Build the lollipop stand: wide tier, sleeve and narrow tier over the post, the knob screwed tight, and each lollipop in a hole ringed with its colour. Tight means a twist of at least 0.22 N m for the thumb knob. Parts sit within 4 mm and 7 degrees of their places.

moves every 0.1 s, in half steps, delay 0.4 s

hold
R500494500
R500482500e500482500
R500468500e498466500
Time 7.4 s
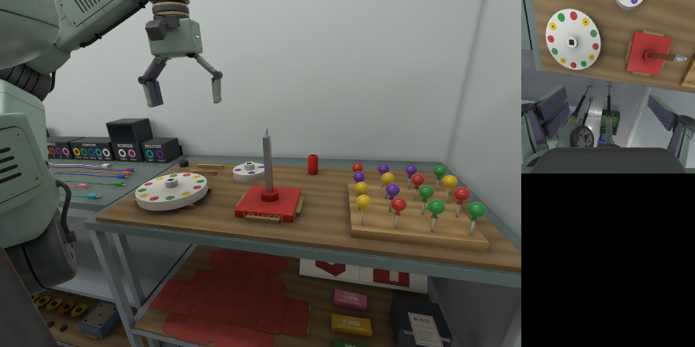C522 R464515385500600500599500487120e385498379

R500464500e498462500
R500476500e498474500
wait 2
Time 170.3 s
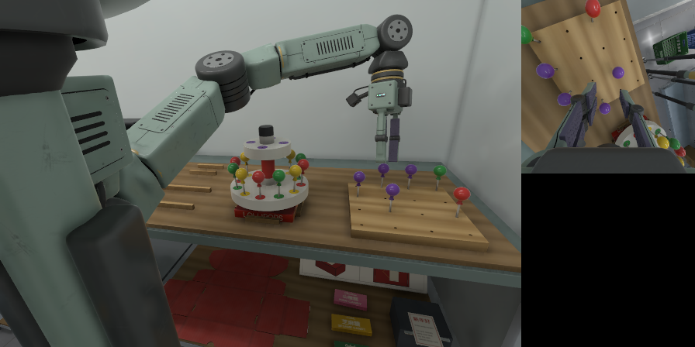C522 R571548384495595470440473425038e484505385

R549532466
R523528481500498498500
R508514494
hold
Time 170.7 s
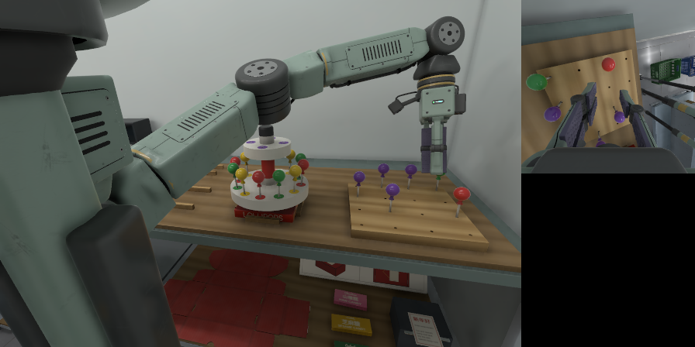C522 R591552372498595468456470415038e504510374

hold
hold
R508512492
R513522481500502498496
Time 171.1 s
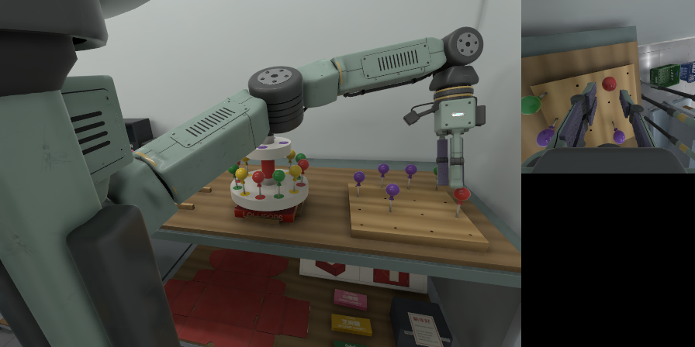C522 R596557368499595468457470415038e509514370

R515526479
R510518488500500500500
hold
hold
R500500500
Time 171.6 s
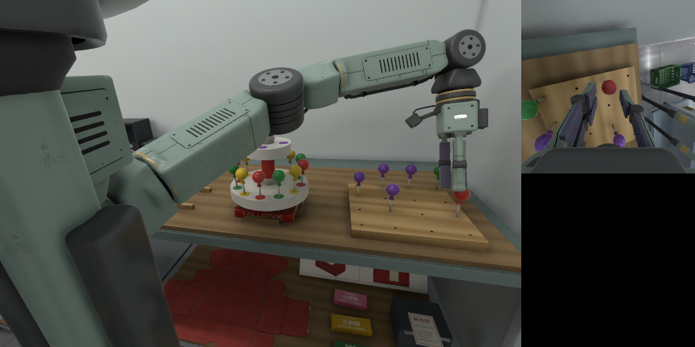C522 R597559367499595468457470415037e510515370

R500500500500500500487
hold
hold
hold
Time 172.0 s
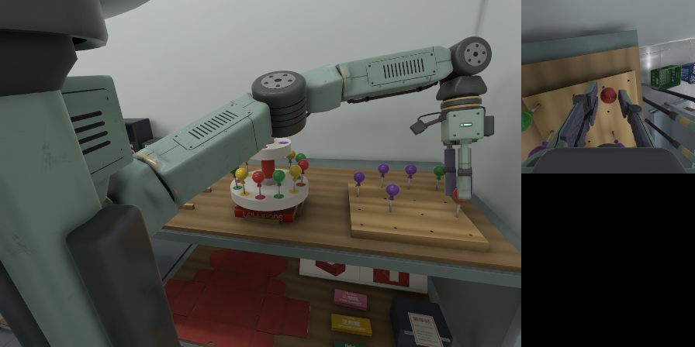C522 R598561365499595468457470415034e510516370

hold
hold
R500488500500500500496
R500470500
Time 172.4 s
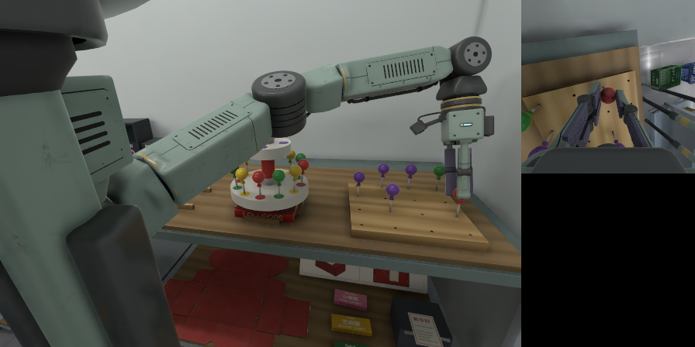C522 R598561365499595468457470415024e510516369

R488452508
R465444521
R437448536498498500500
R418456545498496502500
R410470550498496502500
R404474552498496502500
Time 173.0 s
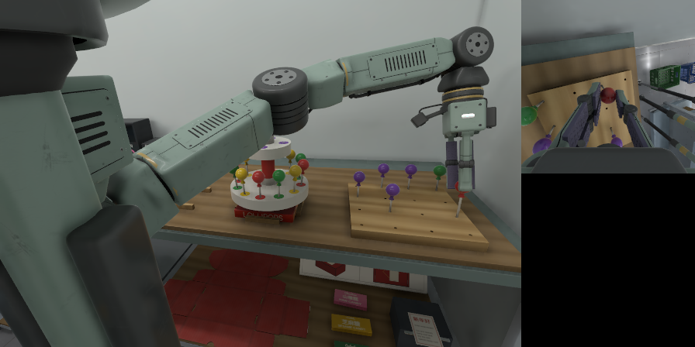C522 R597556365499595468457471415024e511514368

R404476554
R406474556498496502500
R408476558
R408478560498496502500
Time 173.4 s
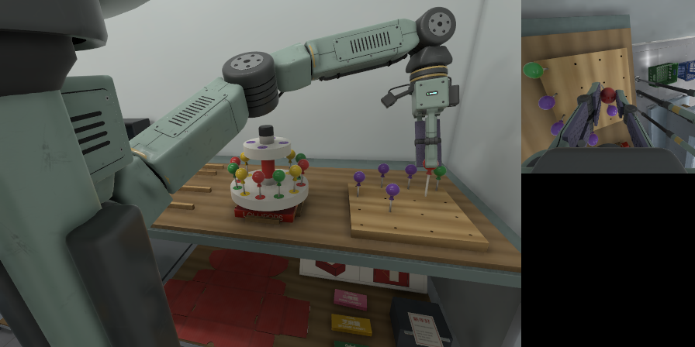C522 R583547374500595467459470414024e495506378

R408480564
R412484565498496504500
R415488567
R417494569500496502500
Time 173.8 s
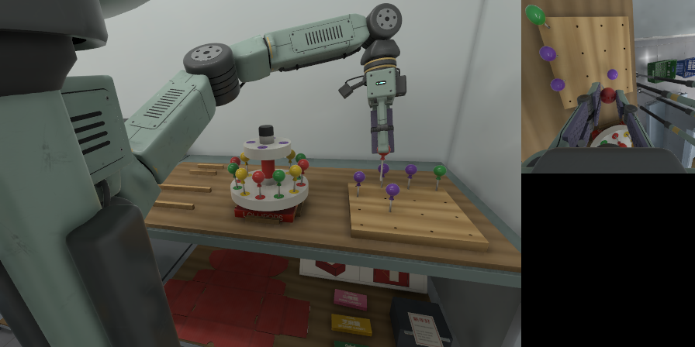C522 R564542385500594467461469413024e477501386

R415496571500496502500
R417498569498496502500
R414500561498496502500
R404498554500496502500
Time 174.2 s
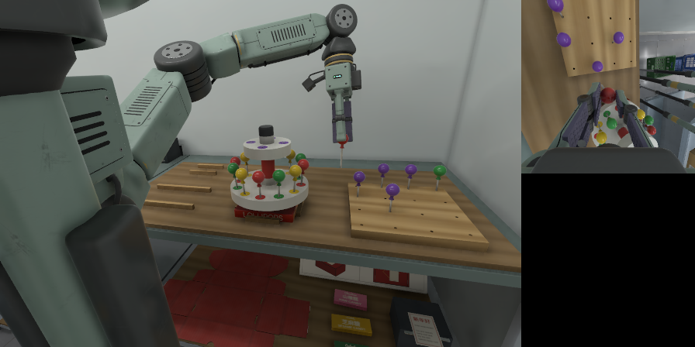C522 R546538399500594466464468412024e463500390

R405500530500496502500
R416508501500496502500
R441520486498496502500
R470526489
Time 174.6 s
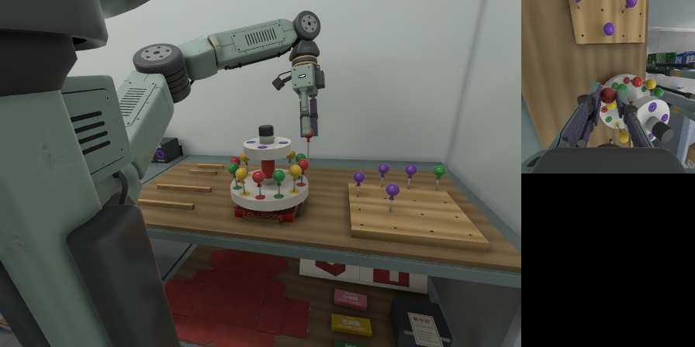C522 R528538413500594465467467412024e451500391

R492524496
R500516498
hold
hold
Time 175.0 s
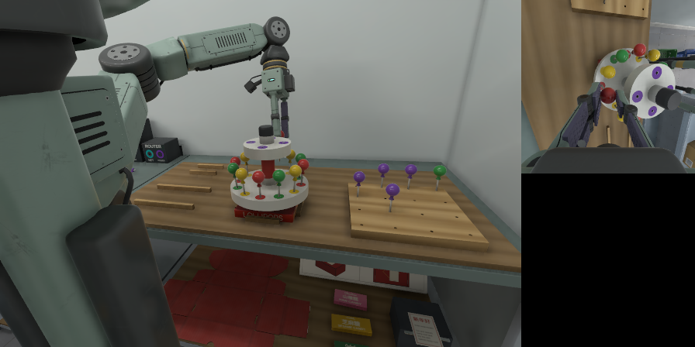C522 R511539416500594465470467411024e436499390

hold
hold
R498504500504500498500
R496506500506500496500
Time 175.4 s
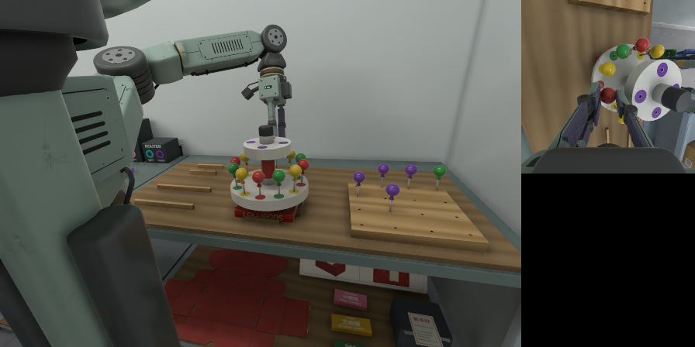C522 R510543415500593464470466411024e434500391

R496508500
R498508500
R500510500
R500512500
R500512500
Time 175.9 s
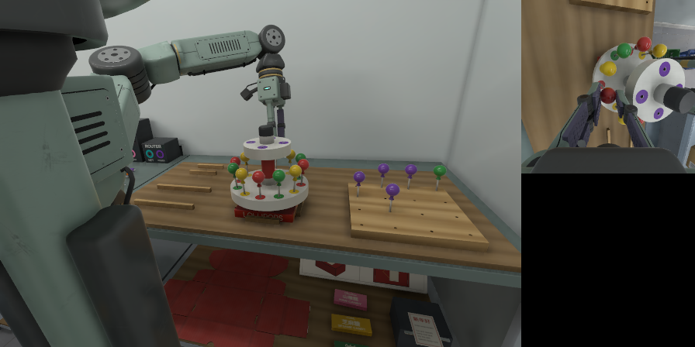C522 R509544415502594467470469410024e432500390

R500512500502500500500
R500510498
R498510498504500498500
R500510498e488512504
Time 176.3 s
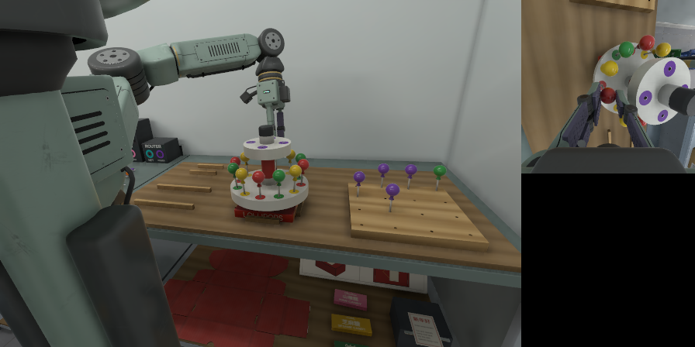C522 R509546415502594467470469410024e431500390

R500512498e490520508
R500512498502500500500e494522510
R500512498e492520508
Re496512506
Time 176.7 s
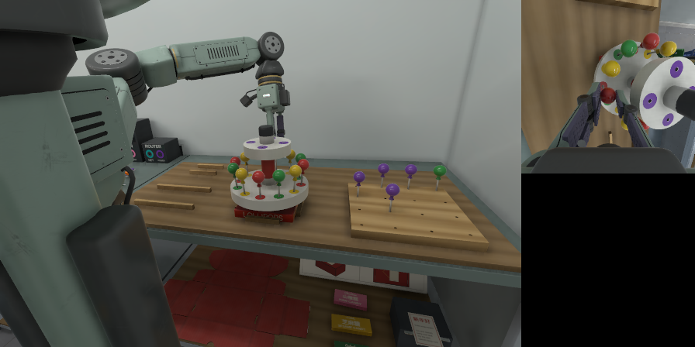C522 R509548415503595468469471409024e430501390

hold
hold
R500502500500500500510
R500502500500500500509
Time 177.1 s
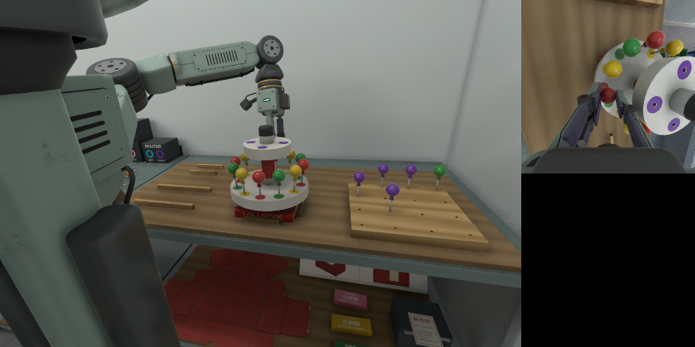C522 R509550415503595470469472409024e428505392

hold
hold
R500496502
R500478506
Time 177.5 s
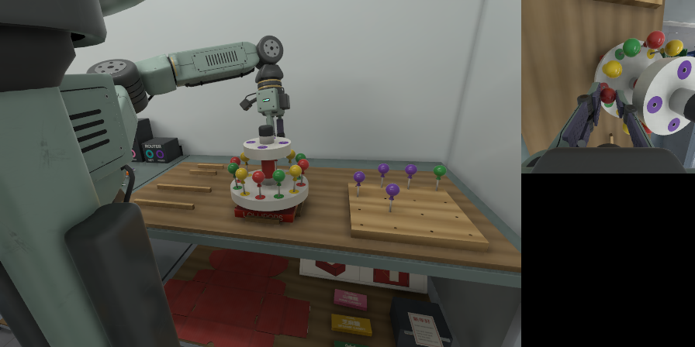C522 R509550415503595470469472409025e428505392

R502460512502504498505
R518460507504526492500
R536470501507548486500
R554486494511562482500
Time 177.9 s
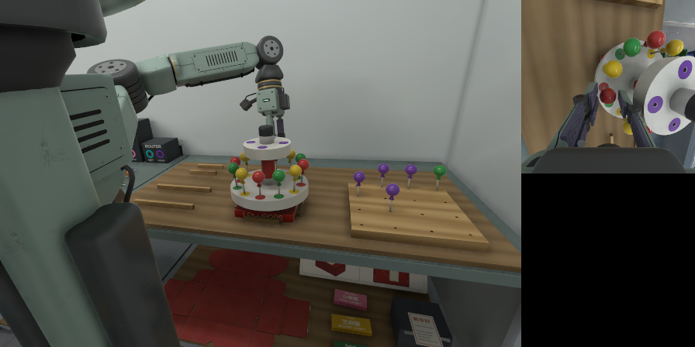C522 R509550415503595469469472409033e428505392

R562494488511568480500
R567500483511570480500
R567500483511568482500
R565500481513568481500
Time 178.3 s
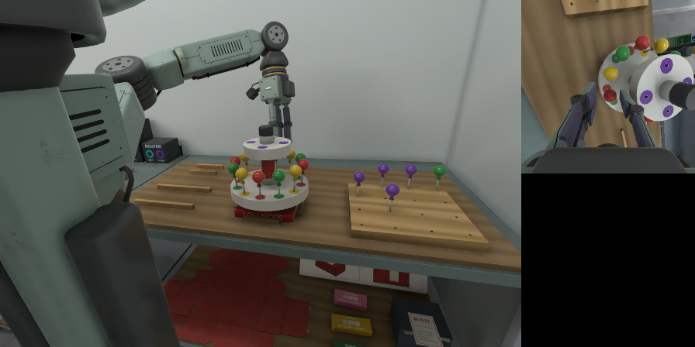C522 R514542416503596472448478417038e433504393

R565498481513568483500
R565498481513570483500
R565496481511568486500
R563496482514568487500
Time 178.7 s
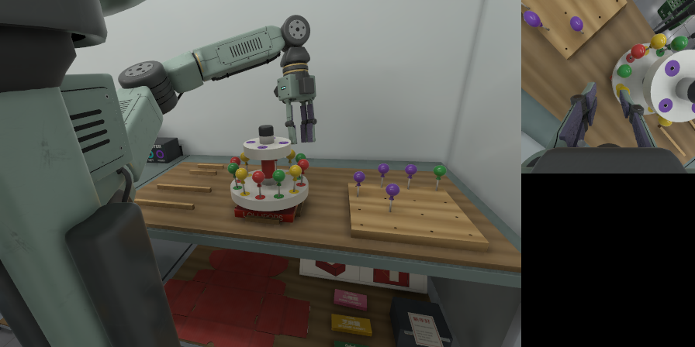C522 R527542413504597478413493451038e442507395

R563496482514570487500
R563496482514570487500
R563496482514570489500
R565496481516572491500
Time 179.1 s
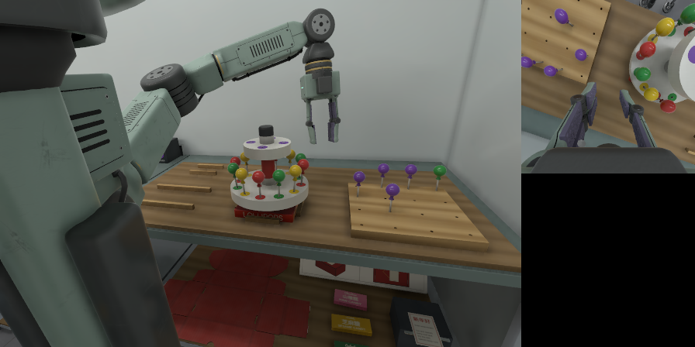C522 R541542409506599484400506499038e453509396

R563498482514570491500
R563498482514570493500
R563498482516570493500
R565498481516570495500
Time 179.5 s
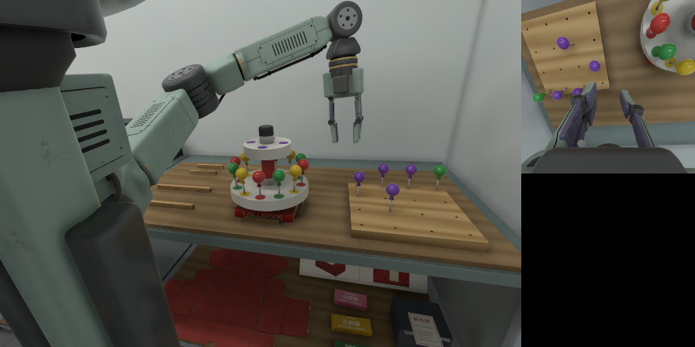C522 R554541405507599490413511548038e465510394

R563500482514570495500
R563500482516570497500
R565500481516570499500
R565498481516570499500
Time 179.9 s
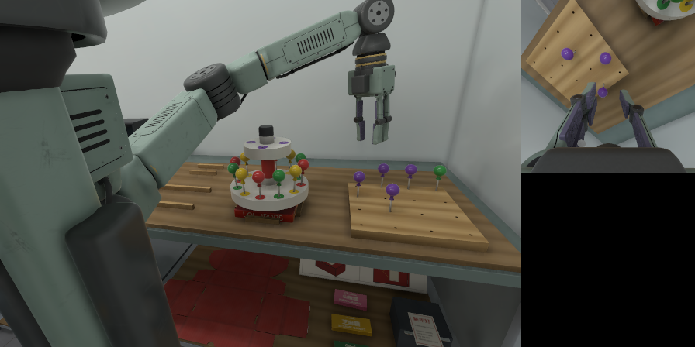C522 R567540401508600497448507585038e477510391

R565498481516570499500
R565496481516570501500
R567494479516570503500
R569494479516570503500
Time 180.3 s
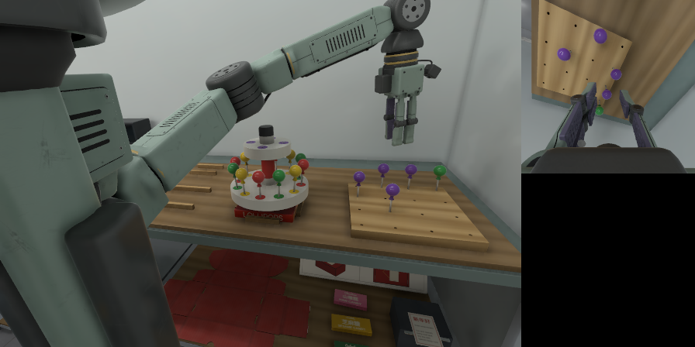C522 R581540396509600503496498600038e490510384

R569496479518572505500
R565504481518570505500
R559518482516564505500
R538554491510540504500
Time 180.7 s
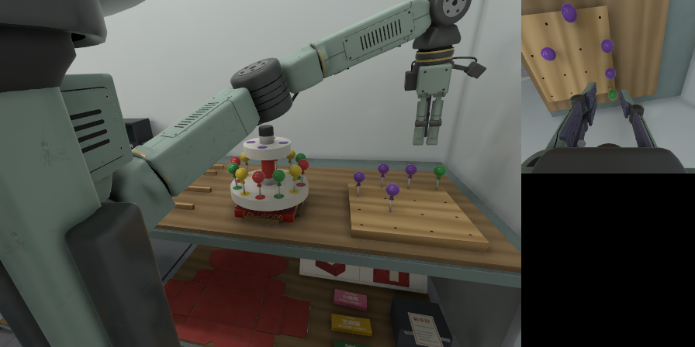C522 R594539392510599509545488589038e503510375

R516582497
R500580510
R496552512
R496524508
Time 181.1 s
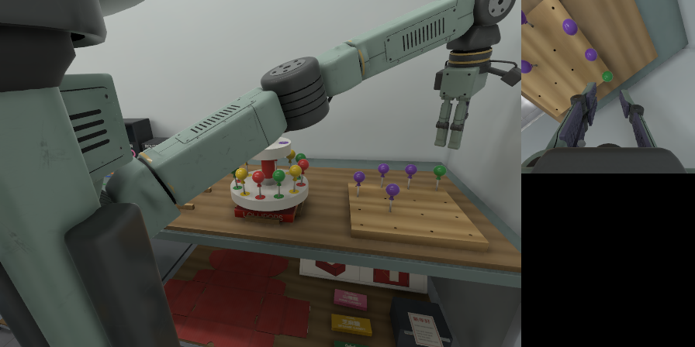C522 R607542388512598514580482557038e516511360

hold
R500502502500500500500
R500500500
R498502502
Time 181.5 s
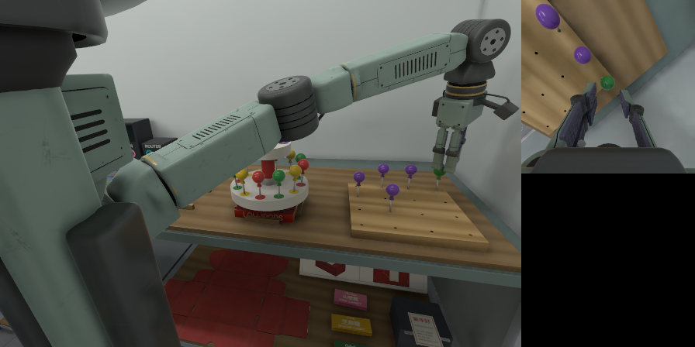C522 R608555390512598515581482555038e514518366

R494512510
R493522518500500498496
R493524518
R495518514500500500484
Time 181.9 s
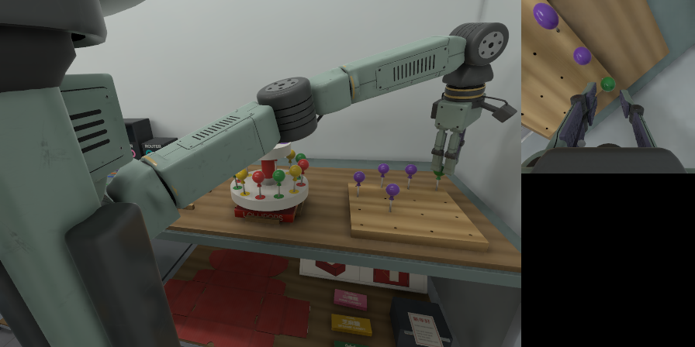C522 R607556390512598515582482555038e514518367

R498510506
hold
hold
R500498500
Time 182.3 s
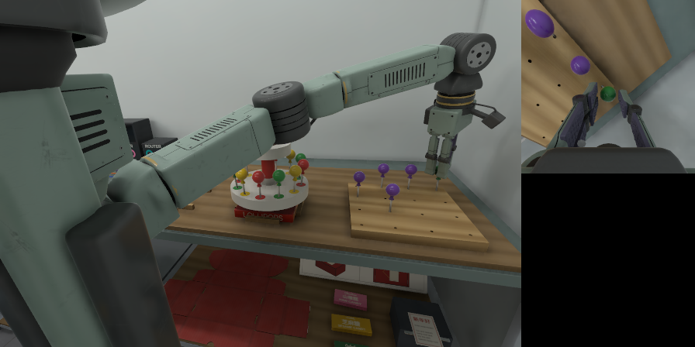C522 R606560393513598515581481555033e511520370

R500480500500500500497
R498458500500496500500
R484450497502478500500
R466456493504456500500
R448472494504440500500
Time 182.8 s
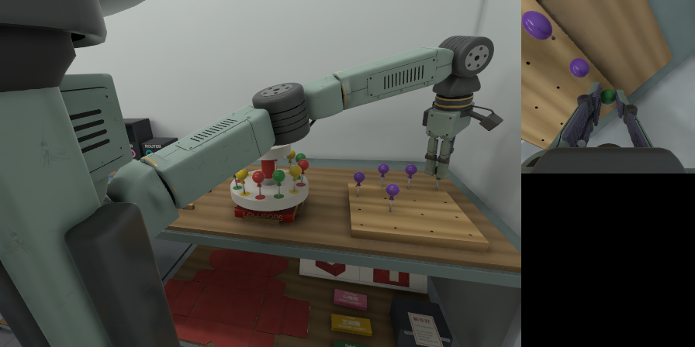C522 R606561394512598515581481555024e511520371

R438482494502432500500
R430490499502428500500e459490534
R428492503502428500500
R424492509502430502500
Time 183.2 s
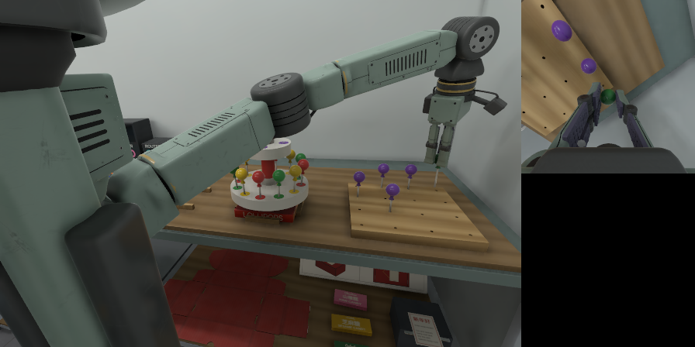C522 R603552393510598518572480566024e510516370

R424490513502430502500
R423490519502428502500
R423490523500428502500
R421488529500428504500
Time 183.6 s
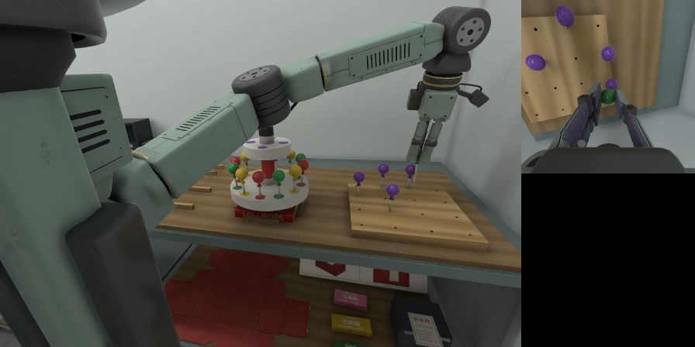C522 R589549393500597523532478592024e501513377

R421488531500428504500
R423490533500430504500
R423490533500430504500e456482514
R421488535500428504500e452474510
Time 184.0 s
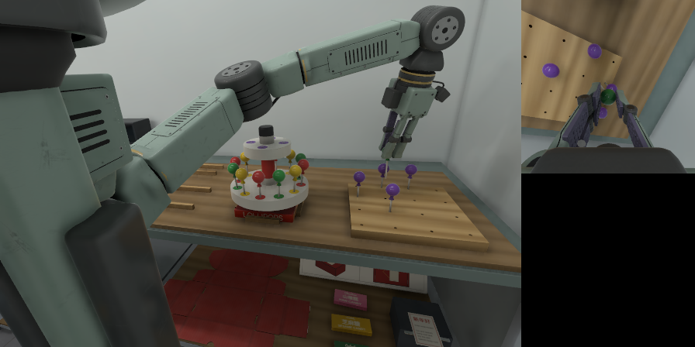C522 R573547397488597522484476596024e493510382

R425488535500430504500e452468504
R423490537500428504500e450472506
R425490537500430504500e450476506
R425490537498430504500e450480506
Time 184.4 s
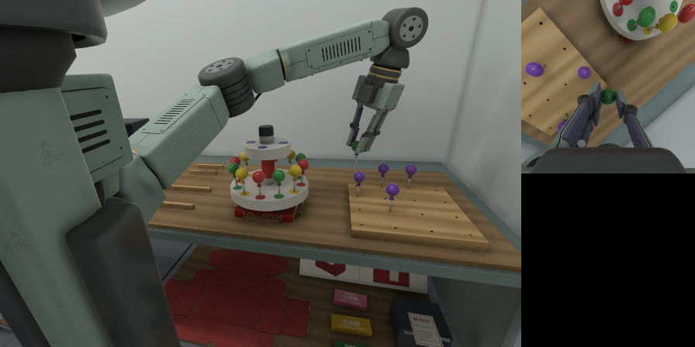C522 R557545403477596513439475576024e484508386

R427492535498430502500e450484506
R429492533498430502500e448488506
R429492531498432502500
R431492529498432504500
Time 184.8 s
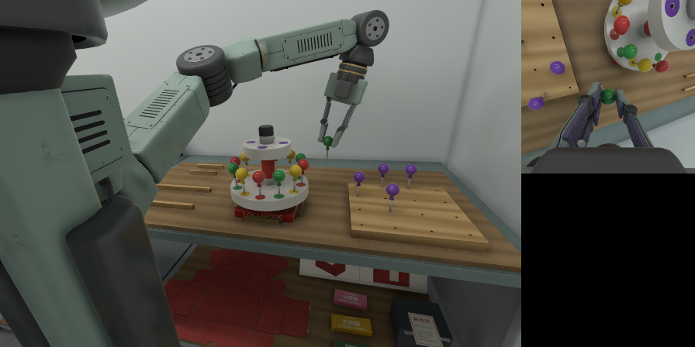C522 R542543411471596500411473537024e474502388

R431492525498430502500
R435492519496430502500
R436490512496430502500
R440490504496430502500e426494497
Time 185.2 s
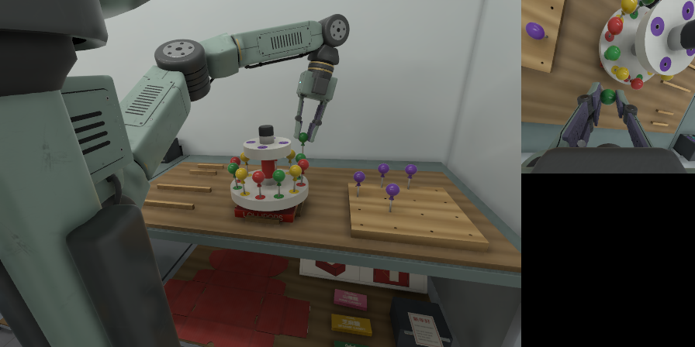C522 R527541418474595485404472491024e463499389

R444490496498432500500e418502499
R447492488498430500500e408512500
R453494480496432500500e406518496
R461500471496436500500e410516491
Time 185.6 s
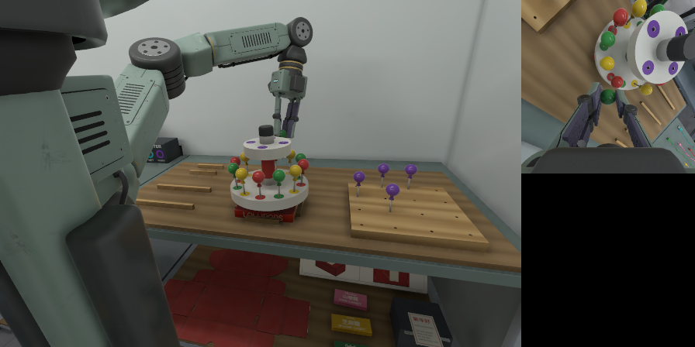C522 R513540422483595472421470446024e450497390

R471508469496446500500e421506481
R483520479498468500500
R494528488498488500500
R500522496
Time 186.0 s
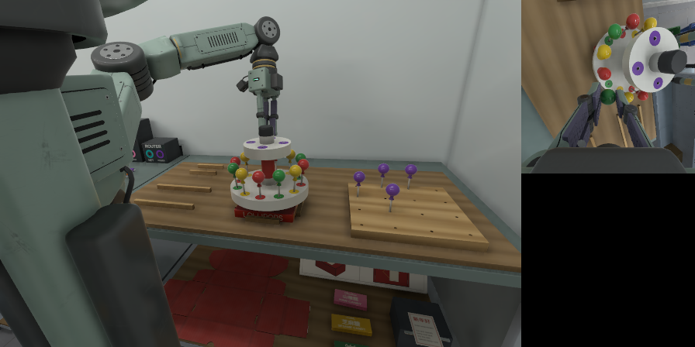C522 R503538420499594466456469416024e431499390

R500512500
hold
hold
hold
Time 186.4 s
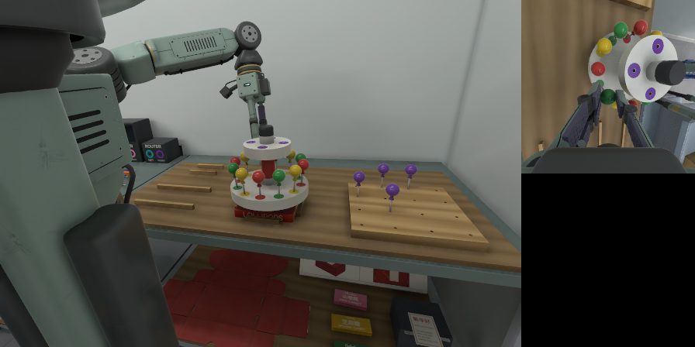C522 R498541416508594466478468408024e420500387

hold
R502504500
R502506500498500500500
R502508500
R500510500
R500512500
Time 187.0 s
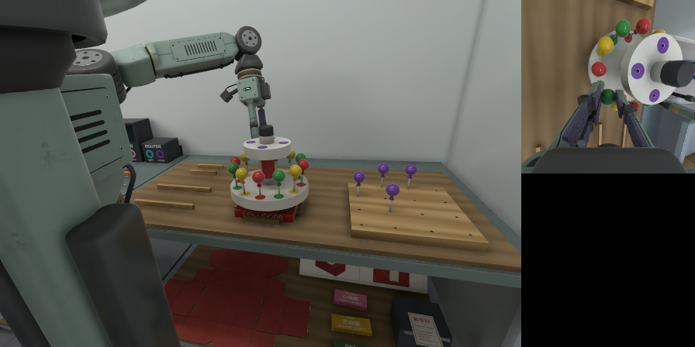C522 R498543416508593465478468408024e419500387

R500512500
R500510500
R500510498502500500500
R500512498504500500500
